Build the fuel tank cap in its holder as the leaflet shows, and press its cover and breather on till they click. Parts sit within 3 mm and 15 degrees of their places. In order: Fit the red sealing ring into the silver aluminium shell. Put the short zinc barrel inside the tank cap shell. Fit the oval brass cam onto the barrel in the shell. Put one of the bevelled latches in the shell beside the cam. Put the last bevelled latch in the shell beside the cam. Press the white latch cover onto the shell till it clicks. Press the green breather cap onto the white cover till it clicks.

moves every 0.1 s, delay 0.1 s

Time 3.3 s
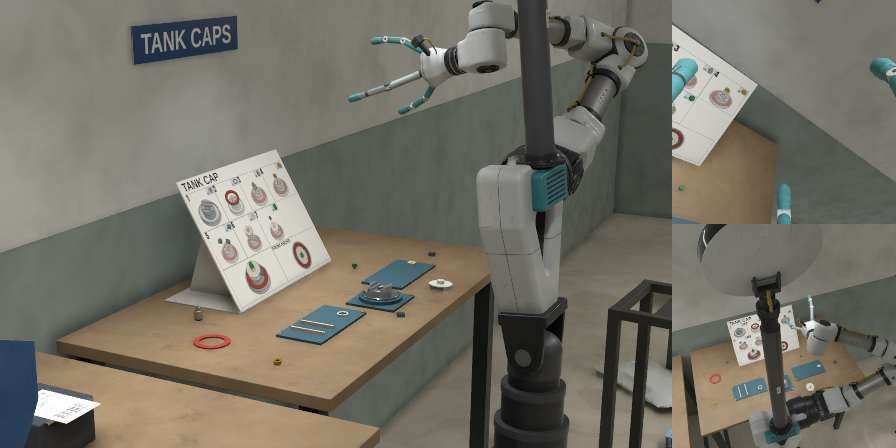C515 R525579829426529561556476579175t500404700i583548700m417548700e656562826

R500499498
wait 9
B498503500
B493511500
B486522500
B478533499
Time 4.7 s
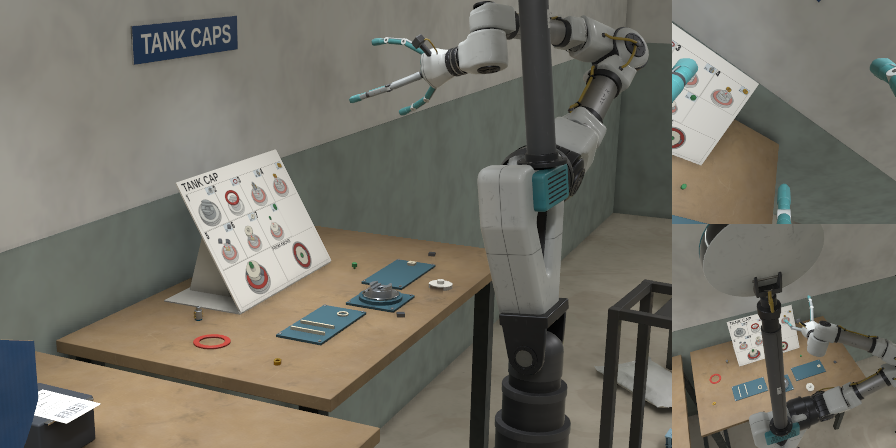C515 R526579826426530561556477580175t500404700i583548700m417548700e656561821

B472542499
B467550499
B465554499
B463556499
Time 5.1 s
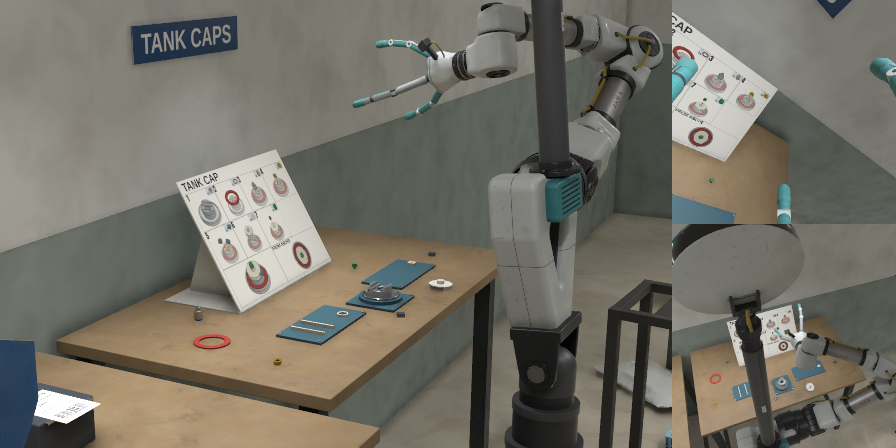C515 R527579801426529561556476579175t500404700i583548700m417548700e657559796

B463555499
B464553499
B467549499
B472542499
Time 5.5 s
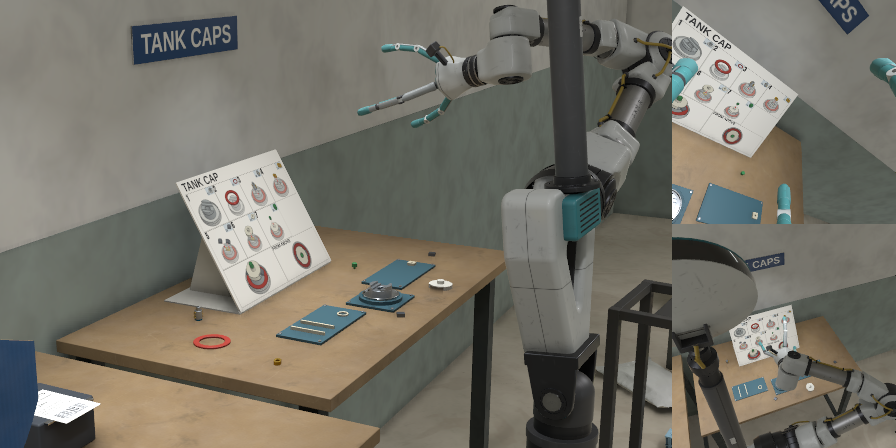C515 R529579775427529561556476579175t500404700i583548700m417548700e660562771

B477534499
B484523499
B492512500
hold
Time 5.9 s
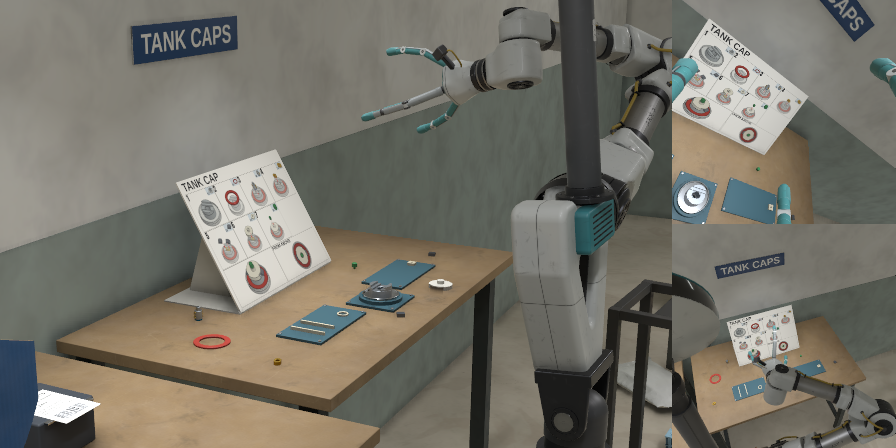C515 R530578761427529562557476579175t500404700i583548700m417548700e662564760

hold
hold
hold
hold
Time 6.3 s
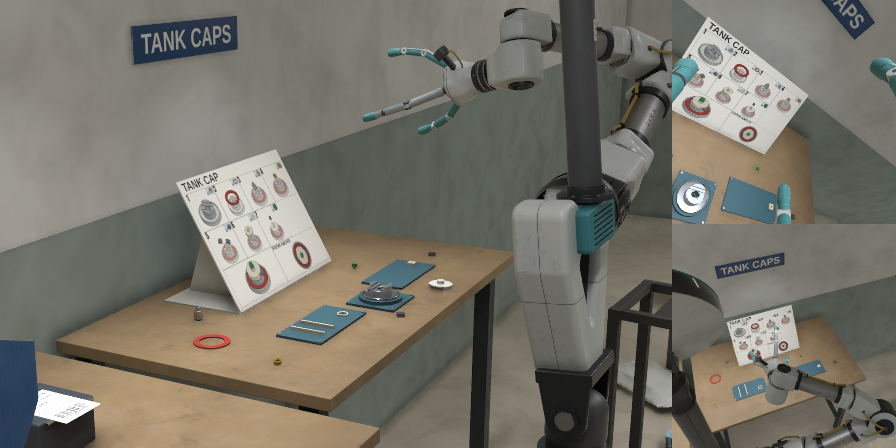C515 R531579764427529561557476579175t500404700i583548700m417548700e662564760

hold
hold
hold
hold
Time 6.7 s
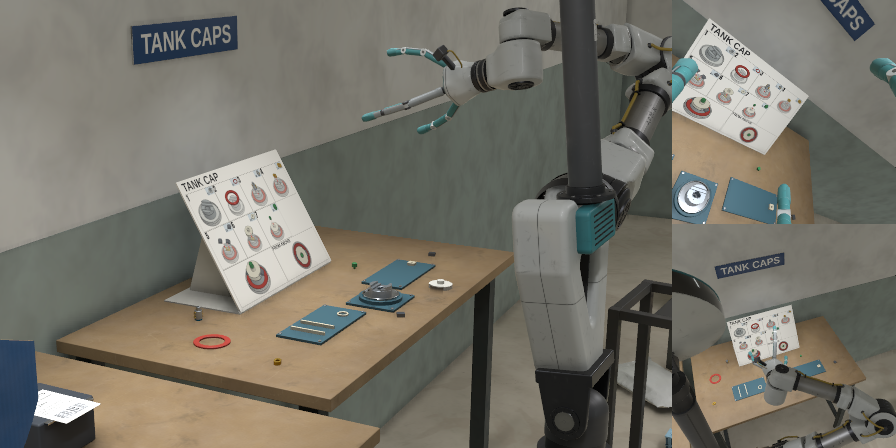C515 R530579763427529561557476579175t500404700i583548700m417548700e662562759

hold
R501498502498501501500t500503500i497499500m503499500
R502497505497502502500t500509500i492496500m508496500
R502497508496503503500t500512500i490494500m510494500
R502497508496502503500t500511500i491494500m509494500
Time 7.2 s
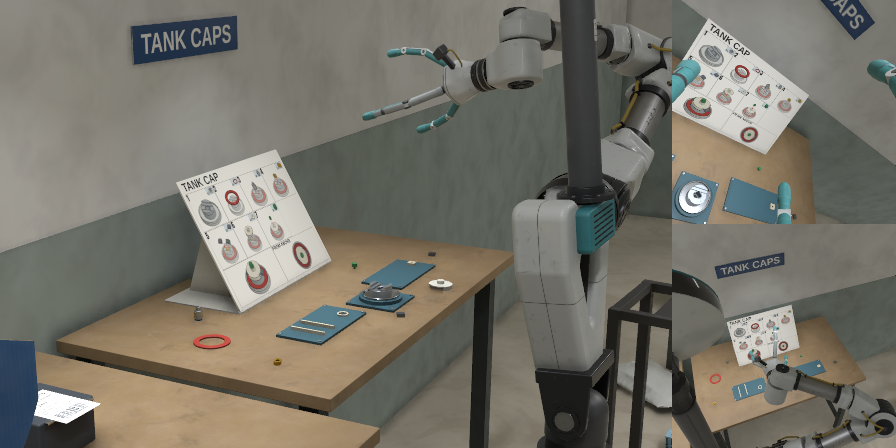C515 R531579764427530562558478579165t500411700i577545700m423545700e662563760

R502498505497502502500t500511500i491494500m509494500
R501498502t500511500i491495500m509495500
Rt500511500i491495500m509495500
Rt500511500i490495500m510495500
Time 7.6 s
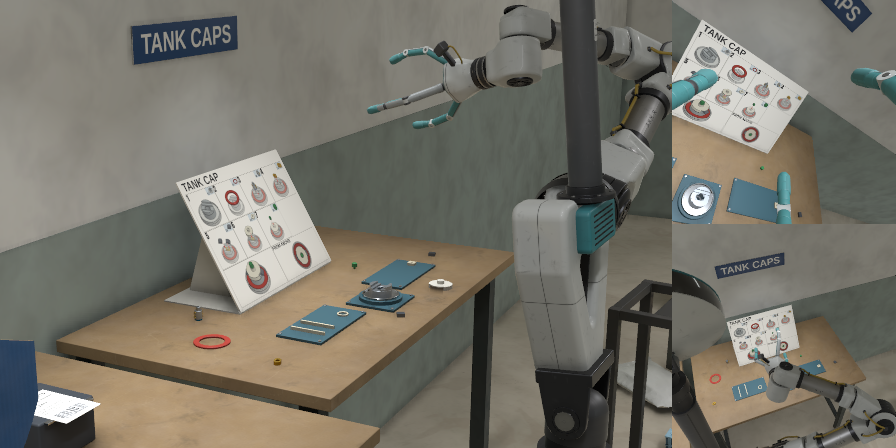C515 R531578766428530562560482578135t500427700i565537700m435537700e662565761

Rt500511500i490495500m510495500
Rt500511500i490494500m510494500
Rt500511500i490494500m510494500
Rt500511500i490494500m510494500
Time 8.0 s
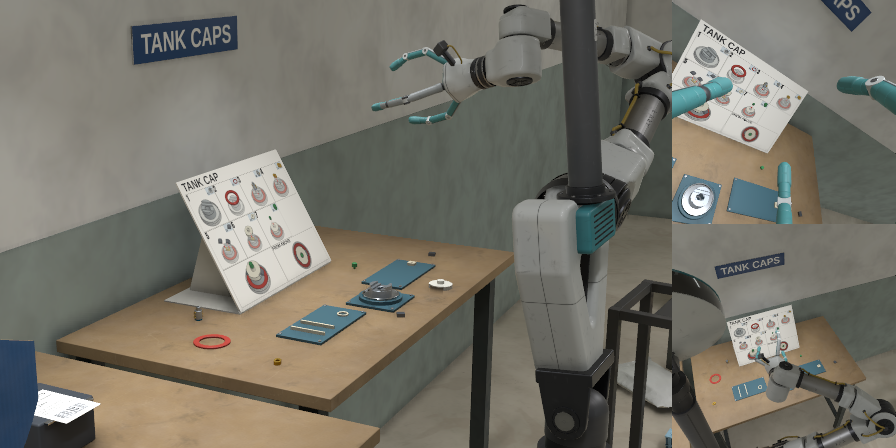C515 R531578766428530562560482578106t500441700i552530700m448530700e662564760

R500498496t500511500i490494500m510494500
Rt500512497i490494500m510494500
R500497496t500512486i490494489m510494489
Rt500512476i490494479m510494479
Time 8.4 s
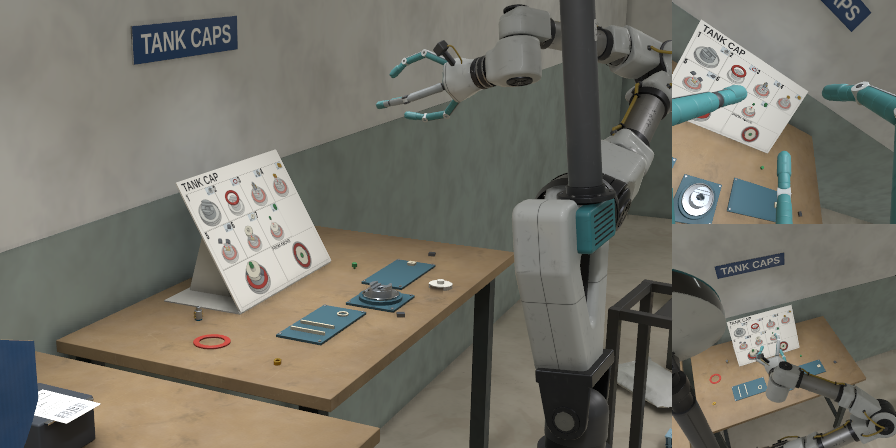C515 R531578766428530562560482578075t500458697i538522699m462522699e662564760

Rt500512474i490494471m510494471
Rt500511483i491495479m509495479
Rt500510493i492495490m508495490
Rt500507498i492495498m508495498
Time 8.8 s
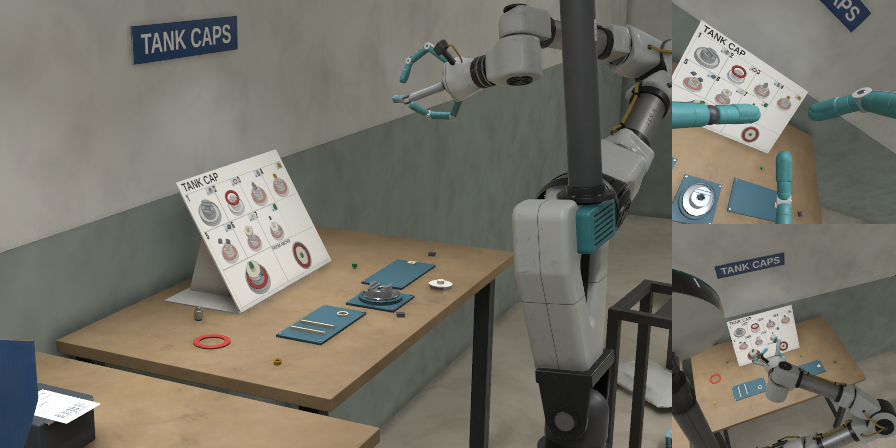C515 R531578766428530562560482578041t500474668i523514668m477514668e662564760

Rt500505500i496497500m504497500
R501499500499500500500t500505500i495498500m505498500
R502500504498501501500t500505497i495497497m505497497
R503501511495502502500t500501500i499500500m501500500
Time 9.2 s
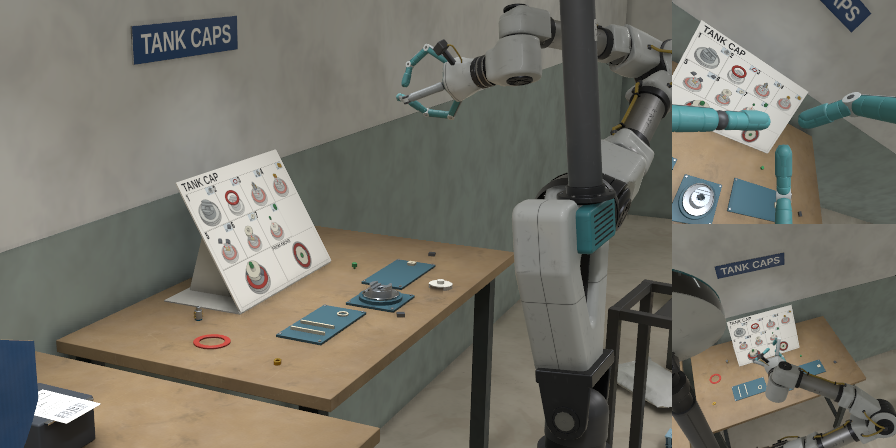C515 R531578766428531562560482578024t500482667i516509667m484509667e662564760

R505502519493503503500t500500501i500500501m500500501e506526513
R506504526490504504500e507532515
R506507532488505505500e507537517
R506512537485506506500e505544521
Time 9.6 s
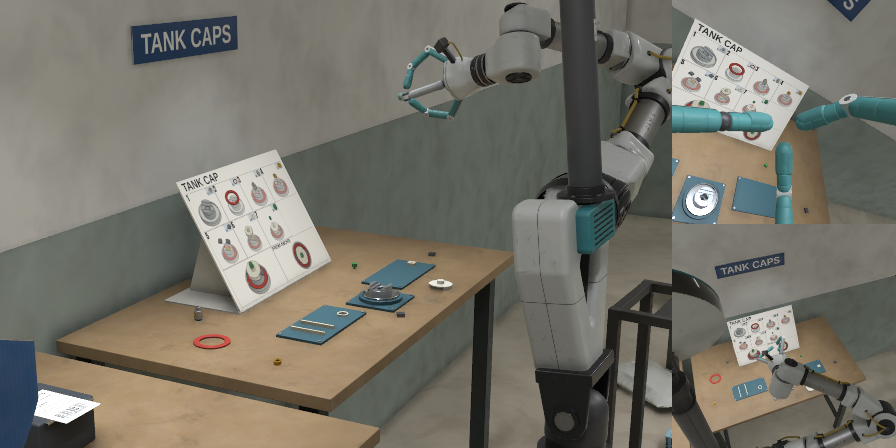C515 R533579773429533562563491577022t500483668i515509668m485509668e664572764

R504518542483506506500e502551523
R501525544481506506500e499557526
R497533545479505506500e494563527
R491541543477504505500e487566528
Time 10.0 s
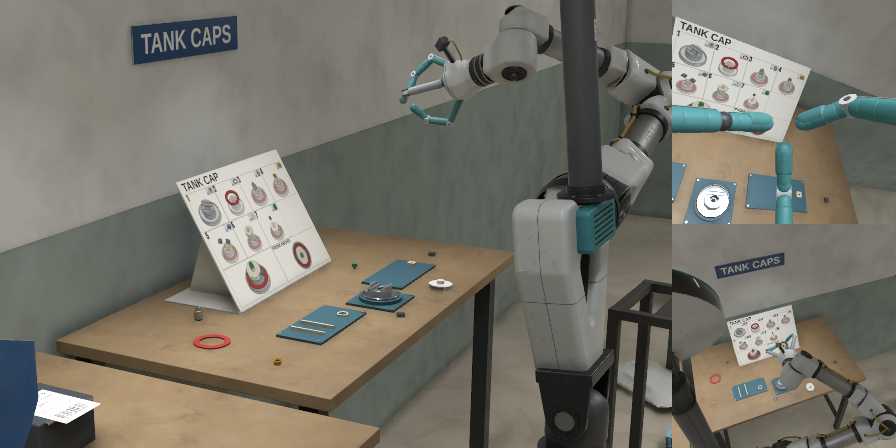C515 R534586786430540559567509573022t500483668i515509668m485509668e664586771

R483550539476503504500e479569529
R474558533476501503500e469569529
R463565524476499501500e461570528
R452570513476497499500e451568526
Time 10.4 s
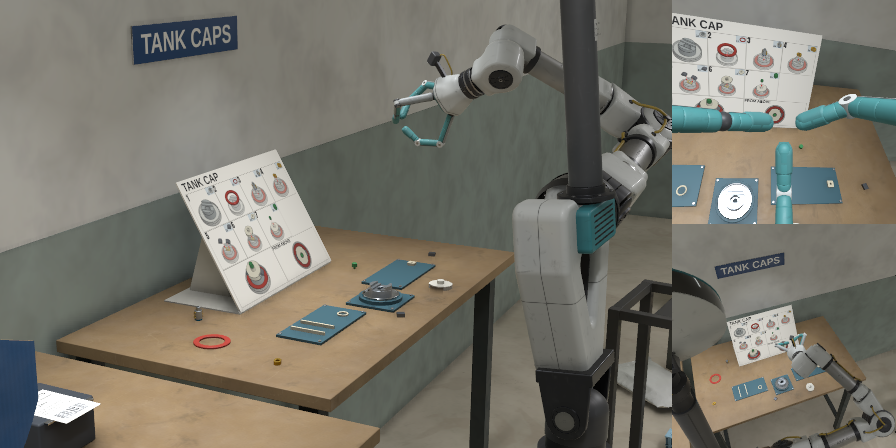C515 R529603798429552549568531566022t500483668i515509668m485509668e656607779

R441572500477495497500e442561523
R431574486478492495500e436551518
R425575472480490493500e432544514
R422573459483488492500e428537510
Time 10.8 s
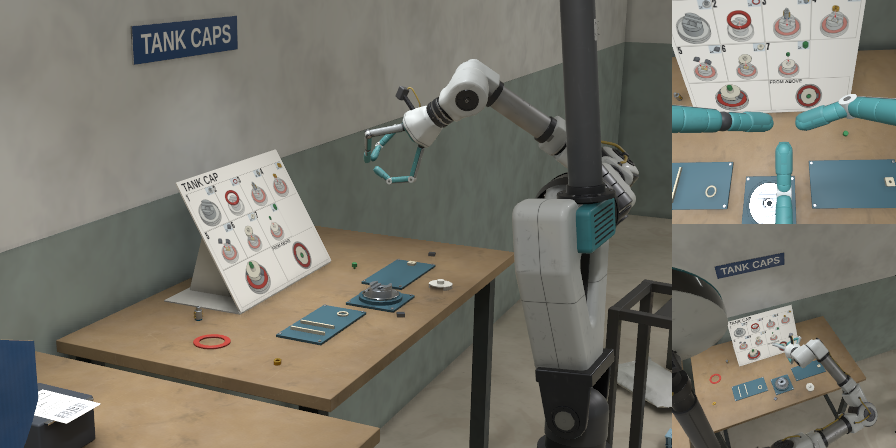C515 R511627798429564529566545560022t500483668i515509668m485509668e635626786

R420570447487487490500e422531506
R421564436490485489500e419523501
R424559428494484488500e417515497
R430553424497483487500e418507492
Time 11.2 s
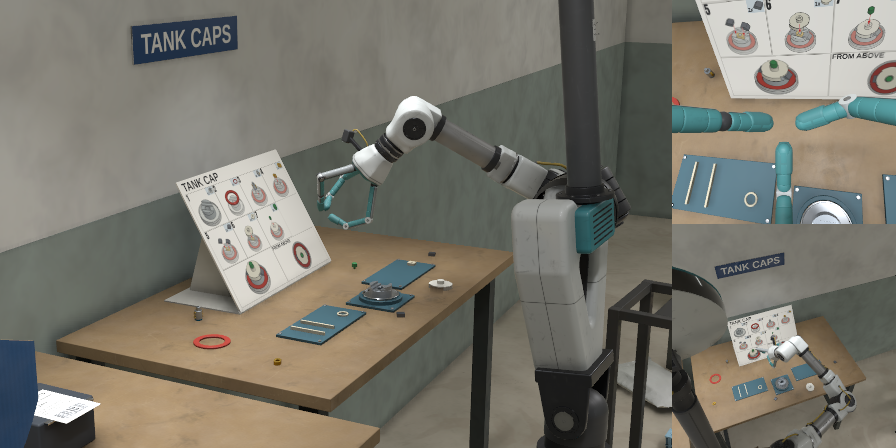C515 R486651781434575509562547562022t500483668i515509668m485509668e609635787

R436549422501483487500e420501488
R443543424504484488500e423496484
R451538427506485488500e428490482
R459534434508486489500e434486480
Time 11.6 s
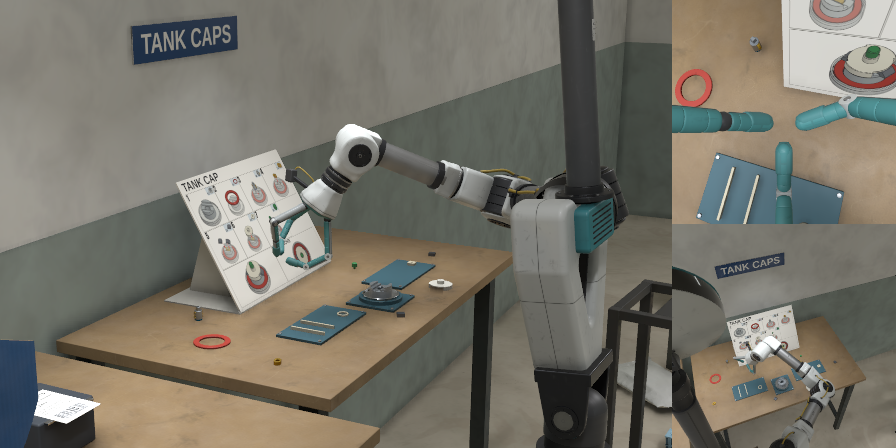C515 R467667756445584498556538573022t500483668i515509668m485509668e583634782

R466529441510487490500e441483479
R473525449511488491500e448482478
R478521456511490492500e454482478
R482517464511491493500e461483480
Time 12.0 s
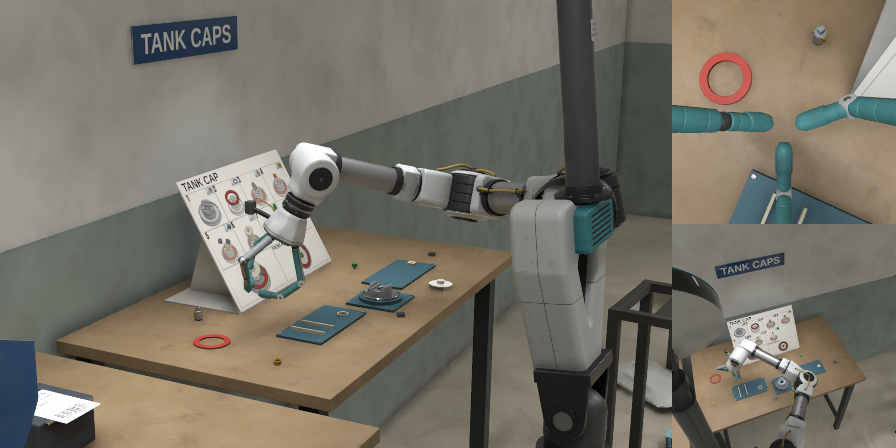C515 R456677738455589500548524584022t500483668i515509668m485509668e565628775

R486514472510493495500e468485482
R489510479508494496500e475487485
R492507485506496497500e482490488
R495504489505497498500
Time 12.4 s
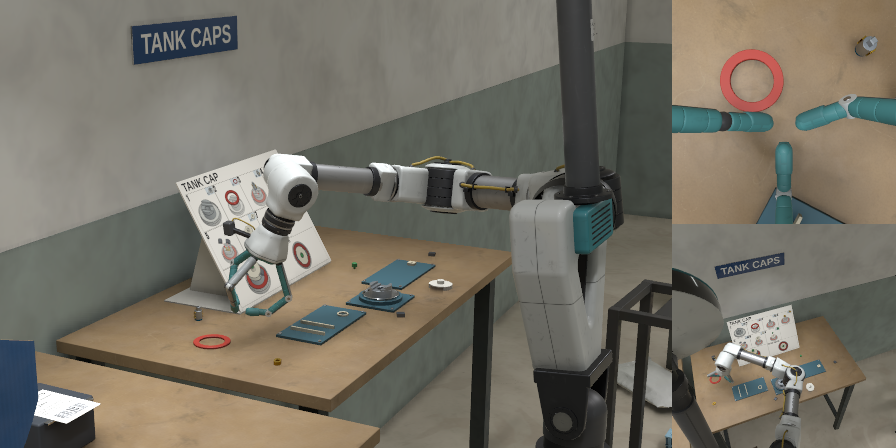C515 R452682730461592506543512590022t500483668i515509668m485509668e556623770

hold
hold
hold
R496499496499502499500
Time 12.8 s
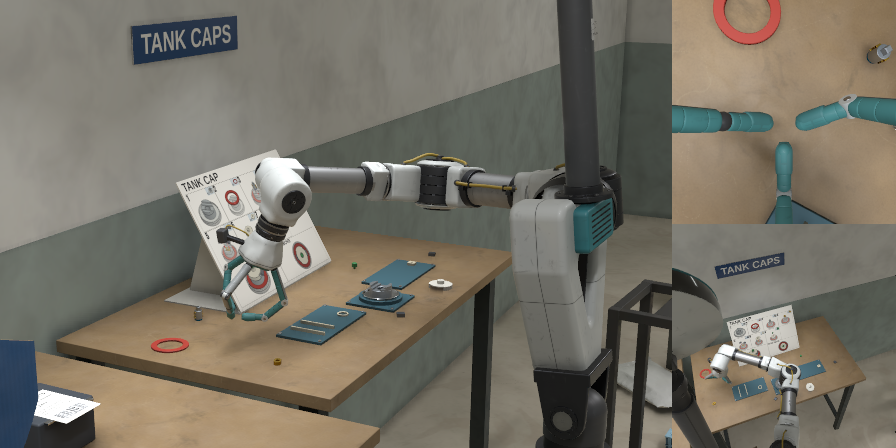C515 R451684728462592509541509591022t500483668i515509668m485509668e554622768

R491499493497505498500
R486499491495510497500
R484498491493514496500
R484498491492518495500
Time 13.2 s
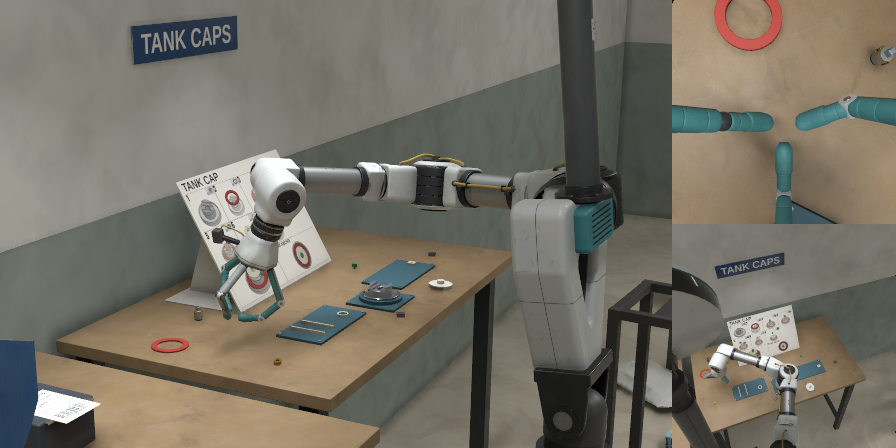C515 R448684726464593508547511588022t500483668i515509668m485509668e550622765

R484498492492520494500
R484499491492522493500
R483499491492522493500
R483499490493523493500
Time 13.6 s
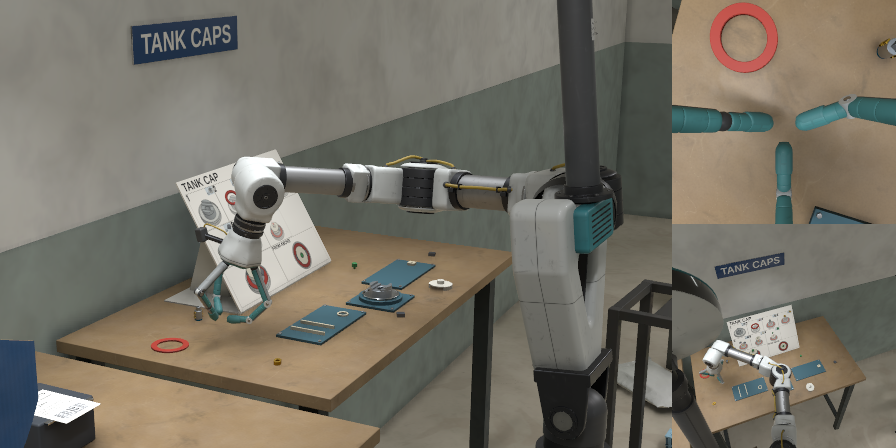C515 R444684724472596506565514574022t500483668i515509668m485509668e542622757

R483499491493523493500
R483500491494523493500
R484502491494522493500
R485505492495522492500
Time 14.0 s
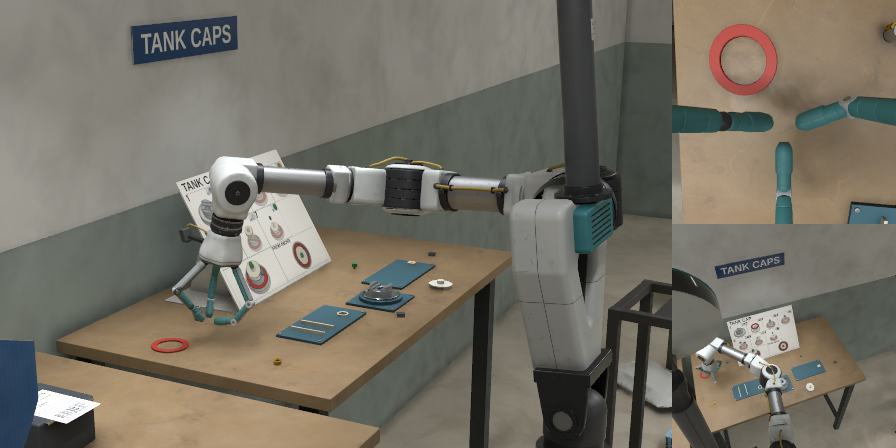C515 R439684721482598504583513554022t500483668i515509668m485509668e535621748

R487508492495523492500
R488511493496523492500
R491513494496523492500
R493514496497522493500
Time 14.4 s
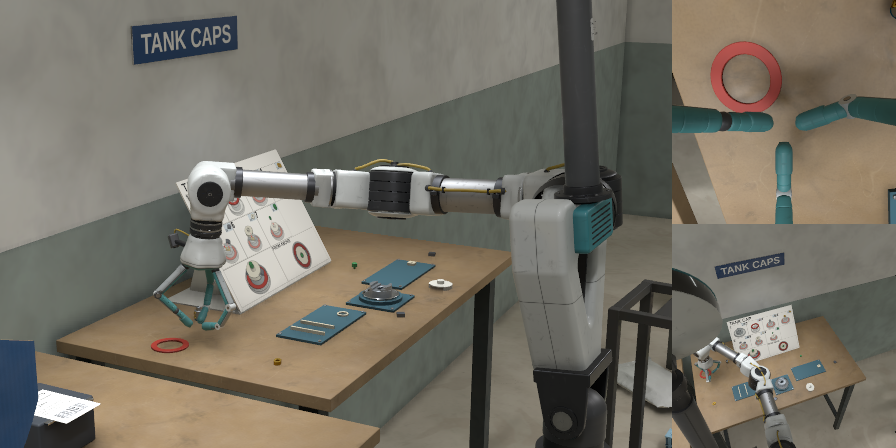C515 R435687719492600502595507532022t500483668i515509668m485509668e527620736

R495514497498520494500
R497515498499515495500
R499516498500510497500
R500516499
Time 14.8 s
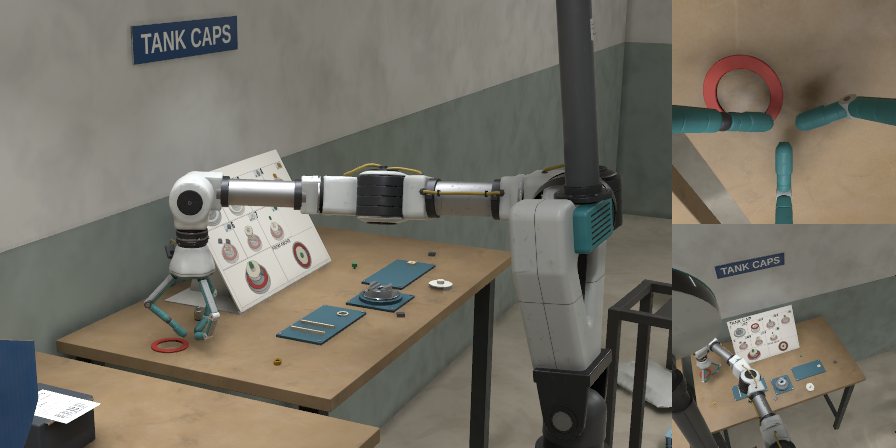C515 R433692719499600500599501511022t500483668i515509668m485509668e523620727

R501514499
R501510499500501500500
Rt500499501
Rt500498502
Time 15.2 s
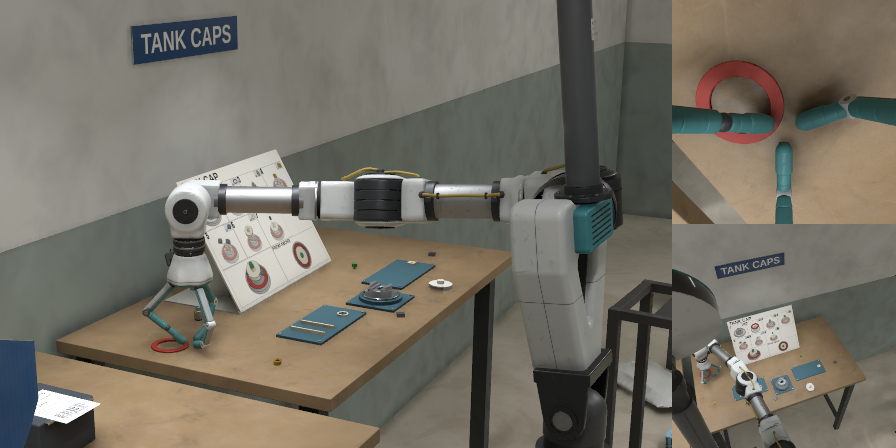C515 R433695718499600500600501508021t500484665i515509668m485509668e523621725

hold
Rt500497504
Rt500496505
R503501499
R503492499500501500500t500496505
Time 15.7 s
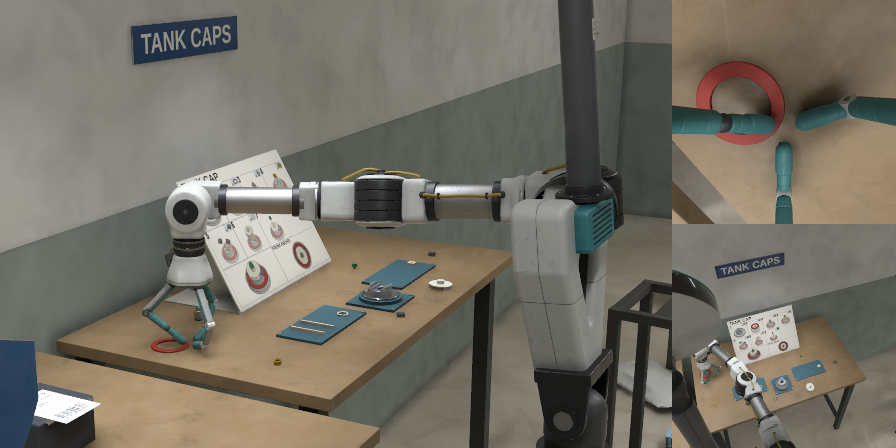C515 R433695718499600500600501508021t500484666i515509668m485509668e523621725

R501486498500505501500t500495505
R498481495501509502500t500496504
R496486492501513502500t500499501
R495498490500516501500t500502498
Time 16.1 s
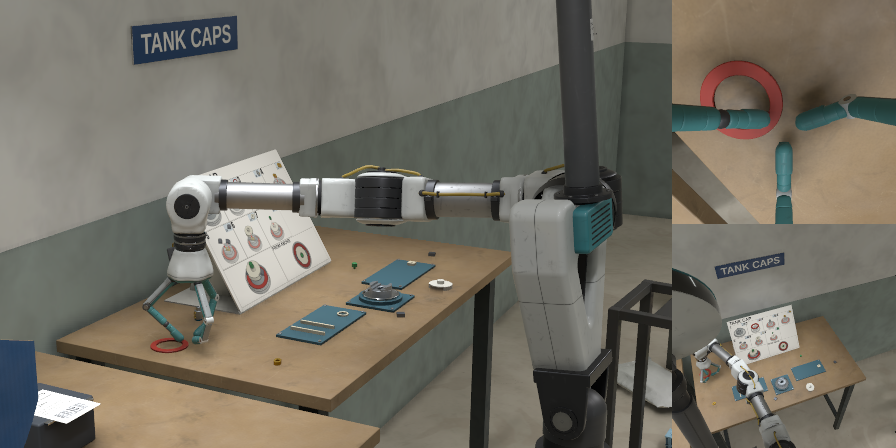C515 R432691718497600500600503500024t500480671i515509668m485509668e524619727

R496512492500516499500t500503497
R497519495499514498500
R499517496500510497500
R501510498500506498500
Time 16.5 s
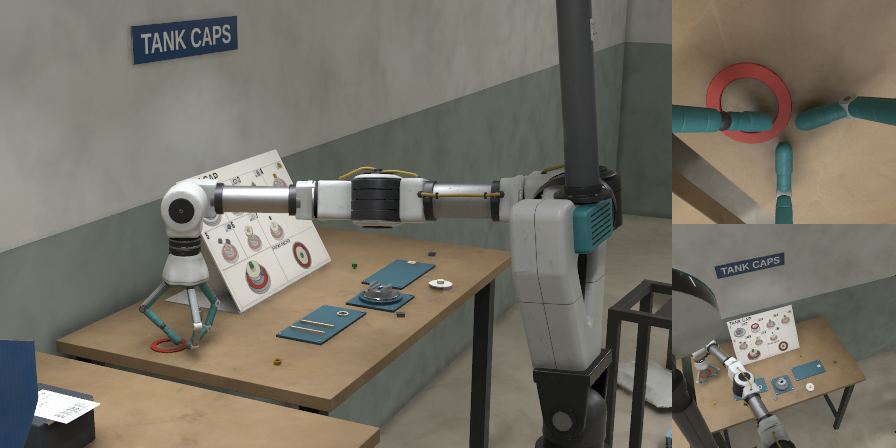C515 R431695716499600500599501484022t500483668i515509668m485509668e521620721

hold
hold
Ri499500500
hold
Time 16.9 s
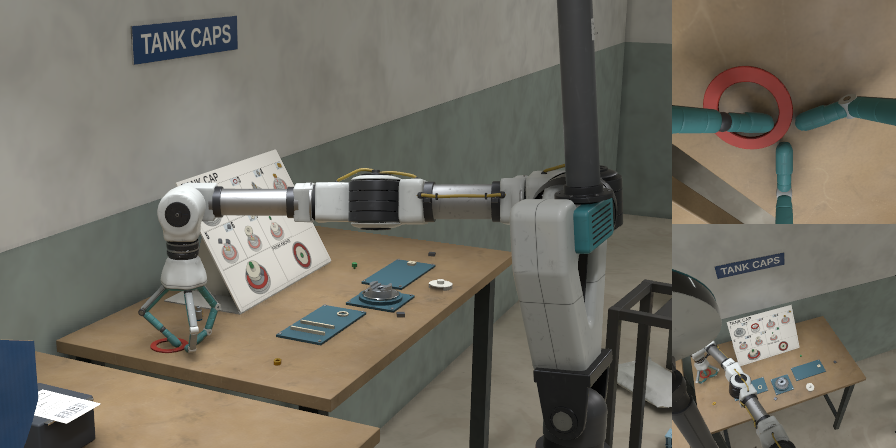C515 R431696716500600500598500482021t500483667i515509667m485509667e521620718

Rt500501501i497499500m502498500
Rt500504501i496497500m504497500
Ri496497500
Rt500504501i496497500m504498500
Rt500503501i496498500m504498500
